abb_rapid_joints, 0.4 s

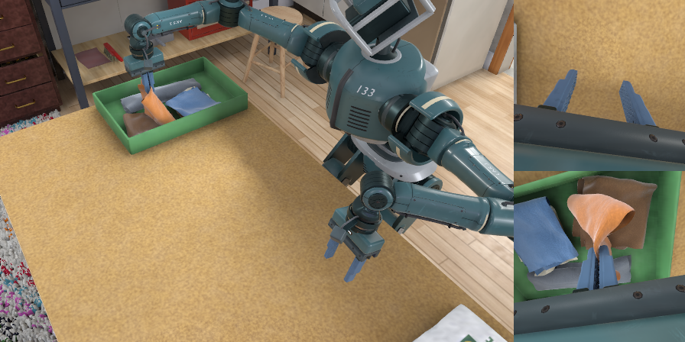R joints 112 61 -110 67 -80 94 -90, 506 -486 141, -1 1 -100, 100 7 -1, 3. L joints 117 82 -105 123 -90 86 41, 400 352 140, 27 -1 -96, 0 -100 1, 60. Torso joints 279. Base. Camera 871 787 999, -37 -62 -69, -86 51 1
T_ROB_R: MoveAbsJ [111.8,60.8,-110.4,66.7,-79.5,93.7,-89.8], vmax, fine, tool0;
T_ROB_R: g_MoveTo 3.1;
T_ROB_L: MoveAbsJ [116.8,82.3,-104.9,123.0,-90.3,85.6,40.5], vmax, fine, tool0;
T_ROB_L: g_MoveTo 59.5;
Set_torso [279.0];
Set_base [0.0,0.0,0.0];

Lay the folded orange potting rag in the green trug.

T_ROB_R: MoveAbsJ [107.8,56.4,-110.5,60.4,-78.5,92.1,-91.8], vmax, fine, tool0;
T_ROB_R: g_MoveTo 0.3;
Set_base [0.0,0.1,0.0];
